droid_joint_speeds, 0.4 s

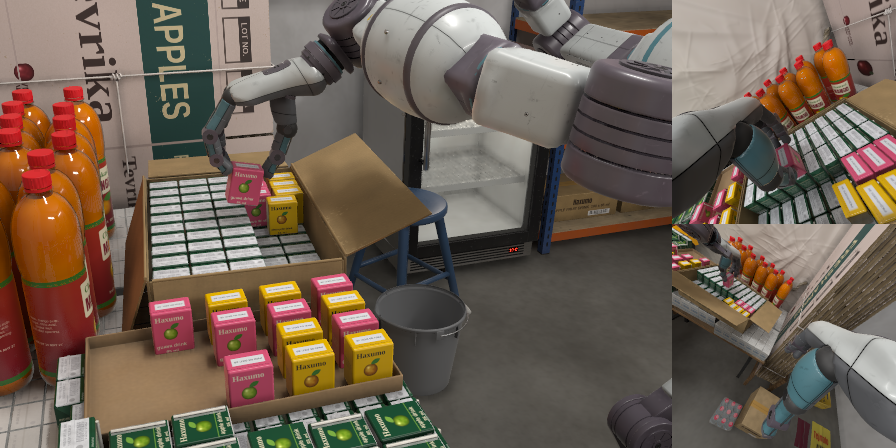R joints -25 79 106 119 96 -98 19, 451 -559 427, 0 0 -100, 100 0 0, 119, tips 21 -14 152, 30 130 154, 6 130 155. L joints 134 9 -88 86 49 -82 78, 865 -191 286, 24 0 -97, -97 1 -24, 42, tips 21 -24 153, 34 -86 154, 9 -86 155. Torso joints 314. Base. Camera 992 775 622, -24 -88 -41, -96 26 0

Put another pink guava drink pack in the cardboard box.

[0.00, 0.00, -0.01, 0.01, 0.00, 0.01, 0.00, 0.00, 0.000, 0.000, 0.000, 0.000, 0.000, 0.000, 0.000, 0.000, 0.000, -0.01, -0.22, -0.04, -0.05, -0.11, -0.06, 0.16, 0.77, 0.000, 0.000, 0.000, 0.000, 0.000, 0.000, 0.000, 0.000, 0.000, 0.004, 0.000, 0.000, 0.000]
